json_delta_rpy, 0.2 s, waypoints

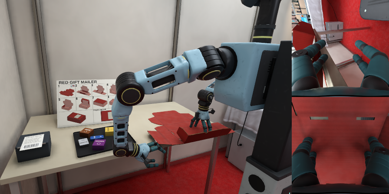R 336 -47 794, 0 0 -100, -100 1 0, 112, tips 19 -66 131, 19 66 131, -19 66 131, -19 -66 131. L 255 290 746, 0 -89 -46, 0 46 -89, 60, tips 18 38 131, 19 -38 132, -19 -38 131, -19 38 131. Base. Camera -376 666 1273, 87 -40 -28, -41 -91 4

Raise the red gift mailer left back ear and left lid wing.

{"right": {"position": {"x": -1.9, "y": -1.1, "z": -9.0}, "rotation": {"roll": 0.1, "pitch": 0.2, "yaw": 0.0}, "thumb": {"thumb_x": -0.1, "thumb_y": 3.0, "thumb_z": 1.3}, "index": {"index_x": 0.0, "index_y": 0.2, "index_z": 0.1}, "middle": {"middle_x": 0.0, "middle_y": 1.2, "middle_z": 0.4}, "ring": {"ring_x": 0.0, "ring_y": 5.9, "ring_z": 1.3}}, "left": {"position": {"x": 1.4, "y": -2.1, "z": 41.4}, "rotation": {"roll": 6.4, "pitch": 0.1, "yaw": -0.5}, "thumb": {"thumb_x": 0.0, "thumb_y": -0.1, "thumb_z": 0.0}, "index": {"index_x": 0.0, "index_y": -0.6, "index_z": -0.1}, "middle": {"middle_x": 0.0, "middle_y": -0.2, "middle_z": 0.0}}, "base": {"forward": 0.0, "left": 0.1, "turn_left": 0.0}}
